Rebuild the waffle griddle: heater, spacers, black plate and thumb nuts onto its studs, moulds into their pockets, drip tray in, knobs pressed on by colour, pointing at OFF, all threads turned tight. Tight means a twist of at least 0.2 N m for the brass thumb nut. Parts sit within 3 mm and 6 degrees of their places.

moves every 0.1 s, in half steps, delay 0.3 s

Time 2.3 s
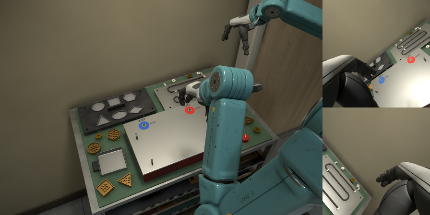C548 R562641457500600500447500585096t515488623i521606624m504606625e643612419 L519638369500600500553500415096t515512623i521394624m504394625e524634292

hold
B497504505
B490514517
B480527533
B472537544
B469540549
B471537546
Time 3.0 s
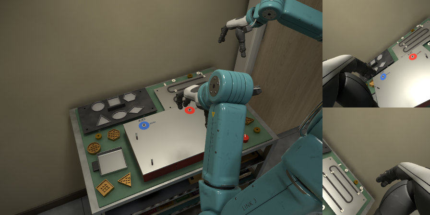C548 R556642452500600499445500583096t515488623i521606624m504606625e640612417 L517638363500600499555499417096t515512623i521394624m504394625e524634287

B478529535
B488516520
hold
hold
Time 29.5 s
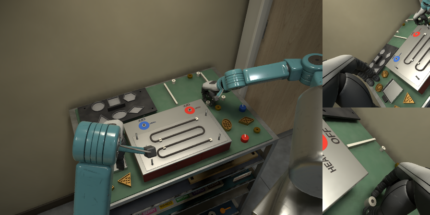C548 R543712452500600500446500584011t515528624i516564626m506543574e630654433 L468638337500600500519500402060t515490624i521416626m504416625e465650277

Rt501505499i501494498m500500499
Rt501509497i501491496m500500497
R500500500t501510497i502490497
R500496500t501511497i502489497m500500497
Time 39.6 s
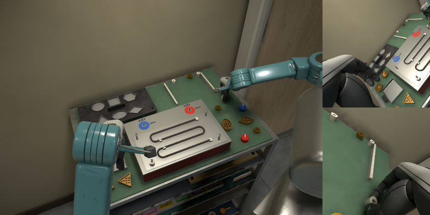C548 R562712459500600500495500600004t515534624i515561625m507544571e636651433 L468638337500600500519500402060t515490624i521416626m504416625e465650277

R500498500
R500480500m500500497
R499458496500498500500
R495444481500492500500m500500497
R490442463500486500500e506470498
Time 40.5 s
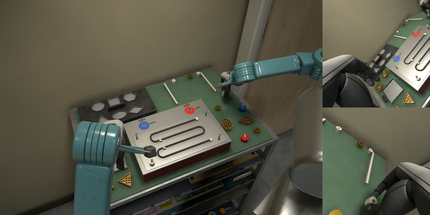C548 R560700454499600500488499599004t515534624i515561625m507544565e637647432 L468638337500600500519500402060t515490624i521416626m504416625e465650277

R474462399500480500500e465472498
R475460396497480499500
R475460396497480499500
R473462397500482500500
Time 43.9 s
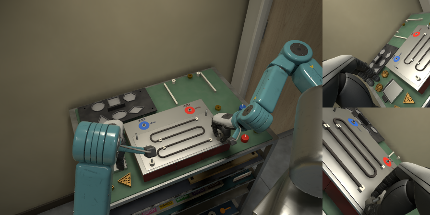C548 R545694390500600499446501584007t515532624i515562626m507545563e603635427 L468638337500600500519500402060t515490624i521416626m504416625e465650277

R500440500m500499507
R500456500m500499504
R500478500m499499507
Rm499500505
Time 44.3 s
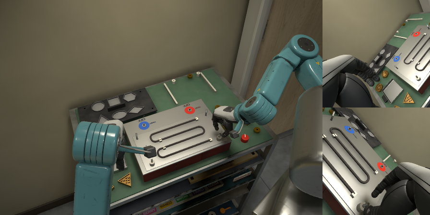C548 R545684390500600499446500584012t515528624i515566626m507545564e605629425 L468638337500600500519500402060t515490624i521416626m504416625e465650277

Rm500500505
R500500500
Rm500500502 B501500500
B509503500
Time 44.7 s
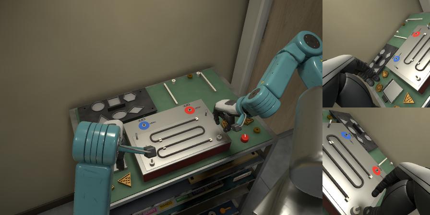C548 R545678390499600500446500584012t515528624i515567626m506543570e607626425 L468638337500600500519500402060t515490624i521416626m504416625e465650277

B524507500
B537511499
B541513499
B535511499
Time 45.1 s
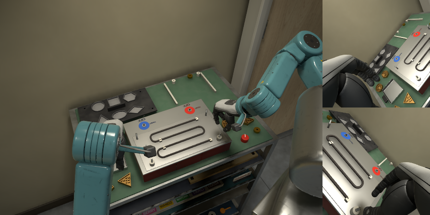C548 R544677391499600500446500584013t515528624i515567626m506543574e605626426 L468637338500600501519501402060t515490624i521416626m504416625e463650278

B521506500
hold
hold
hold
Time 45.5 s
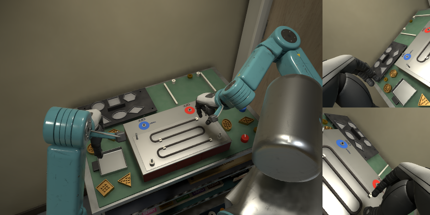C548 R529678400500600499446500584013t515528624i515567626m506543574e591626434 L452638347500600500519500402060t515490624i521416626m504416625e449650286

hold
hold
hold
hold
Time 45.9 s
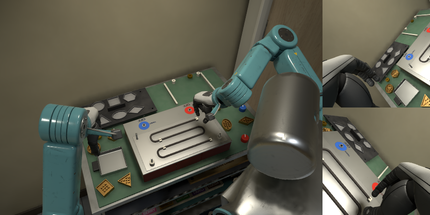C548 R528678400499600500446500584013t515528624i515567626m506543574e590626435 L452638347500600501519501402060t515490624i521416626m504416625e448650287

R496486512t501494500i500505500
R493476526
R490482542
R487498556
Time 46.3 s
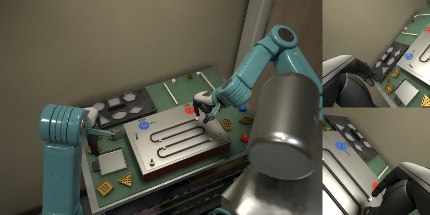C548 R528678400500600500446500584013t515528624i515567626m506543574e590626435 L452638347500600500519500402060t515490624i521416626m504416625e448650287

R482512571t500499500
R479520581
R477524592
R477528601e526528512
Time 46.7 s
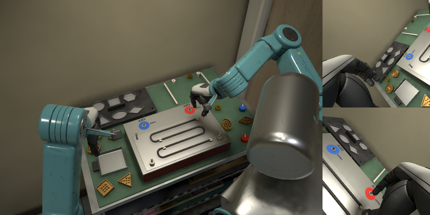C548 R526675409500600499446500584021t515522624i516572626m506543574e595627437 L451638347500600501519501402060t515490624i521416626m504416625e448650287

R474530604e521524509
R474528606e514526508
R474528606e507524506
R474528606
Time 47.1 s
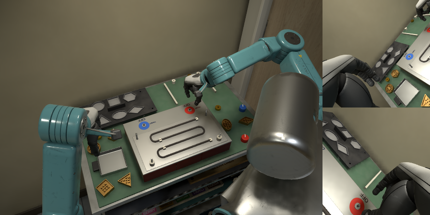C548 R521680428500600499446501584021t515522624i516572626m506543574e601634440 L451638347500600501519501402060t515490624i521416626m504416625e448650287

R472528605
R472528605
R472528605
R473528602e462516495
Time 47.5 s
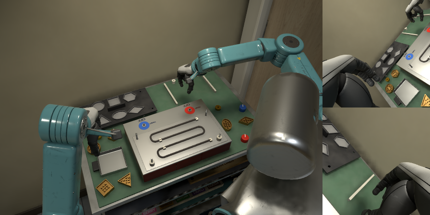C548 R516686450500600499446501584021t515522624i516572626m506543574e602639441 L451638347500600500519500402060t515490624i521416626m504416625e448650287

R474528594
R476526584503500501500
R480534572
R483542556
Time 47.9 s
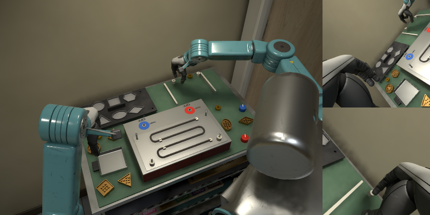C548 R510692472500600499446501584021t515522624i516572626m506543574e596644441 L451638347500600500519500402060t515490624i521416626m504416625e448650287

R489546532
R494542511
R496526501
hold
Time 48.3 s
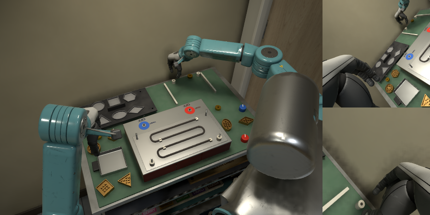C548 R506699488500600499446501584021t515522624i516572626m506543574e587649439 L451638347500600500519500402060t515490624i521416626m504416625e448650287

hold
hold
R500514500t500503500i500496500
R500528500t500505500i500494500
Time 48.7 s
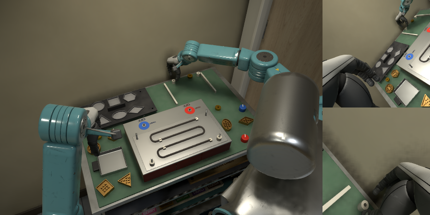C548 R506705489500600500446500584021t515522624i516572626m506543574e585652438 L451638347500600500519500402060t515490624i521416626m504416625e448650287

R500534500i500494500
R500526500t500504500i500494500
R499516498t500504500i500494500
R500508500t500504500i500494500
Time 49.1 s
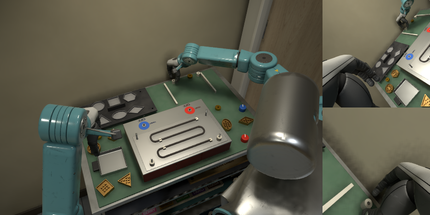C548 R506708489500600500446500584018t515524624i516569626m506543574e585654438 L451638347500600500519500402060t515490624i521416626m504416625e448650287

R500504500t499504500i500493500
Rt499504500i500493500
Rt499502500i500496499
Rt501503499i501495498m500500499
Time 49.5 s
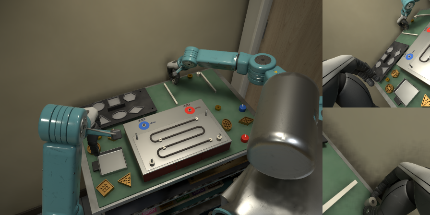C548 R506712489500600500446500584008t516529624i516561626m506543574e585656438 L451638347500600500519500402060t515490624i521416626m504416625e448650287

Rt501508498i501492497m500500497
Rt502510497i502491497
R500496500t502511497i502490497m500500497
R500480500m500500497
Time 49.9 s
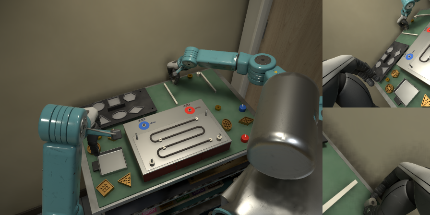C548 R506712489500600500446500584006t515529625i516558626m506544574e585656438 L451638347500600500519500402060t515490624i521416626m504416625e448650287

R499460496m500500497
R494448483m500500497e505466502
R487446466
R481456451m500500497
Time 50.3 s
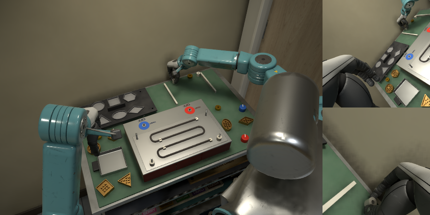C548 R506709489500600500446500584005t515531624i516558626m506544570e585655438 L451638347500600500519500402060t515490624i521416626m504416625e448650287

R476470436
R468474422
R464474411t502509498m500500497
R461474404e476476488
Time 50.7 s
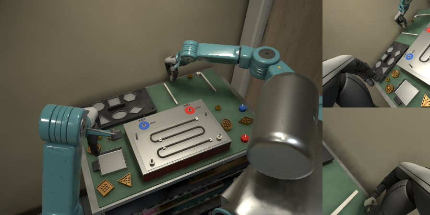C548 R503699481500600500446500584005t515531624i516558626m506544567e586649438 L451638347500600500519500402060t515490624i521416626m504416625e448650287

R460474402e468476484
R460474402t502510497i501491497m500501498e462476480
R460474402e459478477
R461472399499500498500e455478472
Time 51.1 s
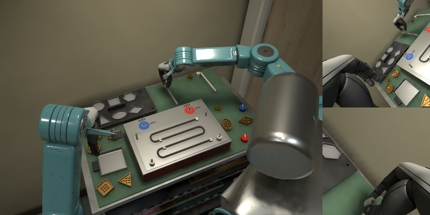C548 R495694462500600500446499584005t515530624i517557626m506544564e583645437 L451638347500600500519500402060t515490624i521416626m504416625e448650287

R461472399e451480467
R460474402e452478463
R460474402
R460474402
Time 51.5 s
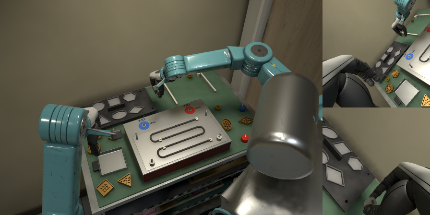C548 R487688441500600500446500584006t516531624i516558626m506545563e575640432 L451638347500600500519500402060t515490624i521416626m504416625e448650287

R460472402
R463474403
R464476407
R467478420
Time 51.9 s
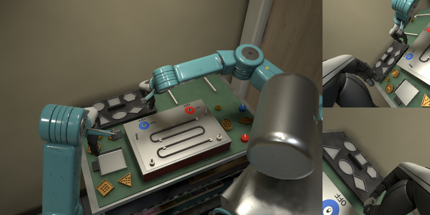C548 R479683420500600500446500584006t516531624i516558626m506545563e564636423 L451638347500600500519500402060t515490624i521416626m504416625e448650287

R472484433e465486449
R478498442
R481510450
R488524468
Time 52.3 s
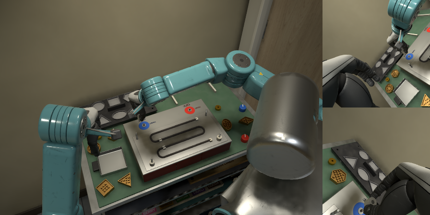C548 R472678404501600500446500584006t516531624i516558626m506545563e553634411 L451638347500600500519500402060t515490624i521416626m504416625e448650287

R495532487
R499524496
hold
hold
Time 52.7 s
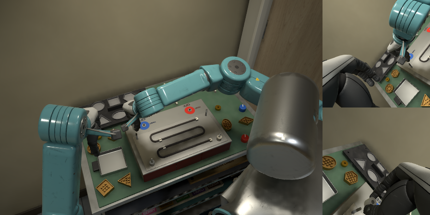C548 R468681393501600500446500584006t516531624i516558626m506545563e548634404 L451638347500600500519500402060t515490624i521416626m504416625e448650287

R501500502
hold
hold
R502508499
R503516501
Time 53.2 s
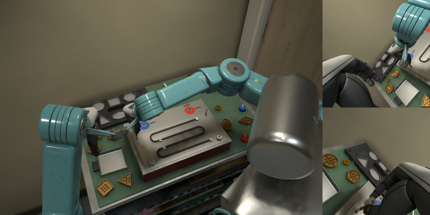C548 R468683393500600500446500584006t516531624i516558626m506545563e548635404 L451638347500600500519500402060t515490624i521416626m504416625e448650287

R503522501
R503524501
R500528500e501528508
R500534500
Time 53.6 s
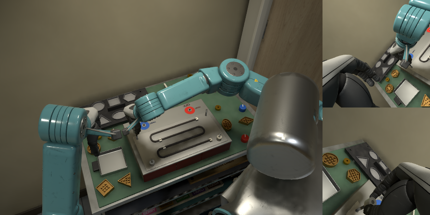C548 R468684393500600500446500584006t516531624i516558626m506545563e548636405 L451638347500600500519500402060t515490624i521416626m504416625e448650287

R500536500
R500530500
R500516500
R500506500
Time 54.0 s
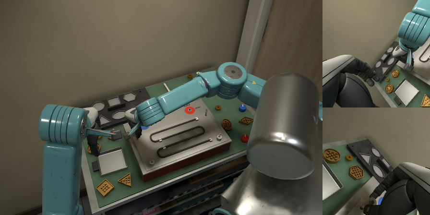C548 R469690393500600500446500584006t516531624i516557626m506545563e548641406 L451638347500600500519500402060t515490624i521416626m504416625e448650287

hold
hold
R500502500t501505499i501495499
R500504500t500499500i500499500
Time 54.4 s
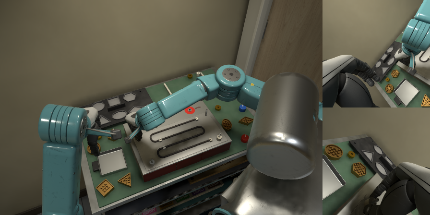C548 R469694393500600500446500584006t516531624i516558626m506545563e547643406 L451638347500600500519500402060t515490624i521416626m504416625e448650287

Ri500501500
R500498500t500498500i500501500
R500480500t500498500i500502500
R501462504499502503500t500498500i499503500
R510456515499508503500t500492500i499511499m500499504
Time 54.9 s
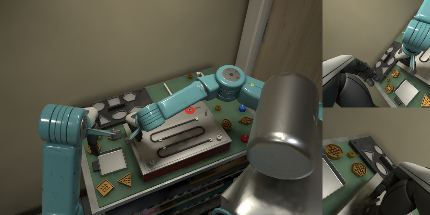C548 R469695393500600500446500584008t516529624i516558626m506545563e547644406 L451638347500600500519500402060t515490624i521416626m504416625e448650287

R520462531500514500500t500492500i499512499
R528478545499516498500t500495500m500499508
R533494554500512500500m500500505
R540504566500512500500m500500506e538498548
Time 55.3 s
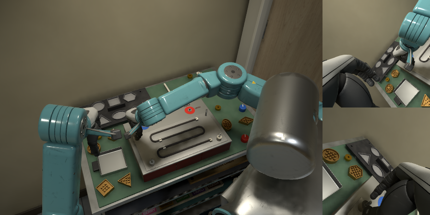C548 R469689394499600500448500585012t516526624i516562626m506545563e548641407 L451638347500600501519500402060t515490624i521416626m504416625e448650287

R548510576500516500500m500500504e543496550
R554510584500518500500m500500502
R558510591499520498500m500500502
R560510595499520498500
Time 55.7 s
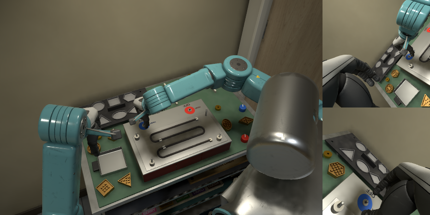C548 R476686406499600500457500590022t516521624i515572625m506544571e554639414 L451638347500600501519500402060t515490624i521416626m504416625e448650287

R559512593500520500500
R559512593500520500500e554502539
R559510593502520499500
R557508594502520499500
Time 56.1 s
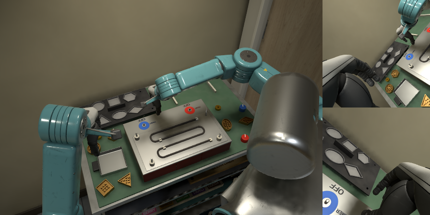C548 R488688424499600499470500595022t516521624i515572625m506543574e565640426 L451638347500600501519501402060t515490624i521416626m504416625e448650287

R559512593500520500500
R559512593500520500500e550506524
R559510593500520500500e544502520
R559508593500520500500
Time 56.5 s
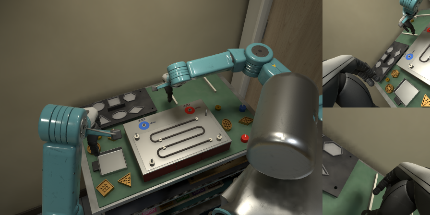C548 R500690444499600500484500599022t516521624i515572625m506543574e577642434 L451638347500600501519501402060t515490624i521416626m504416625e448650287

R559510593500520500500
R557512594500520500500
R559512593500520500500
R559510593502520499500e524504506
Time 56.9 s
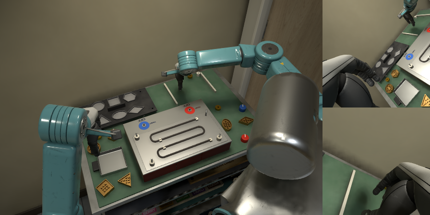C548 R513693464499600500499500600022t516521624i515572625m506543574e587643438 L451638347500600501519501402060t515490624i521416626m504416625e448650287

R558510589502518499500e517502504
R550510580500516500500e510506503
R544514569500514500500e501508502
R535522557502514499500e496514500
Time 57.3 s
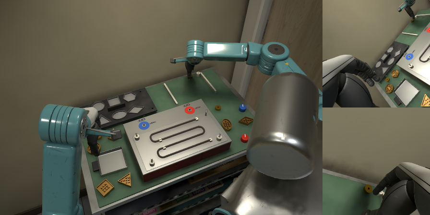C548 R525695484499600499514501599022t516521624i515572625m506543574e594645440 L451638347500600501519500402060t515490624i521416626m504416625e448650287

R529532547502514499500e491522499
R517542528500512500500e489520498
R506540510e493518498
R500522500
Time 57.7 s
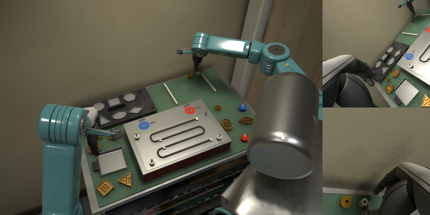C548 R535698499499600499524501597022t516521624i515572625m506543574e594647441 L451638347500600501519501402060t515490624i521416626m504416625e448650287

R499510498
hold
hold
R500510500502502499500t500503500i500498500
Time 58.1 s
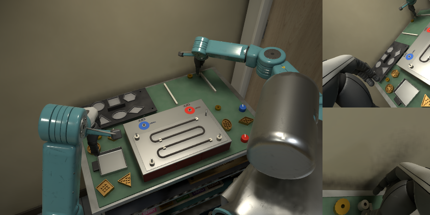C548 R537705503499600499530501596022t516521624i515572625m506543574e593651440 L451638347500600501519501402060t515490624i521416626m504416625e448650287

R498522501t500505500i500496500
R498528501
R500524500t500504500i500496500
R500514500t499504500i500496500
